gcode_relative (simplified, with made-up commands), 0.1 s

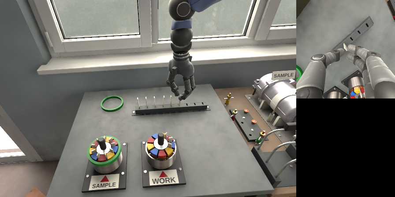R 746 -325 108, -3 -5 -100, -96 -29 4, 7, tips 0 -15 177, 15 14 178, -15 15 178. Base. Camera 281 110 593, 67 -39 -63, -53 -85 -4

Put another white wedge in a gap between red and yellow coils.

G91 G1 X-0.1 Y-0.5 Z-3.7 A0.0 B0.0 C0.0 S0.0
M100 (thumb) 0.0 1.8 0.0
M100 (index) 0.0 -1.4 0.0
M100 (middle) 0.0 -2.4 0.3
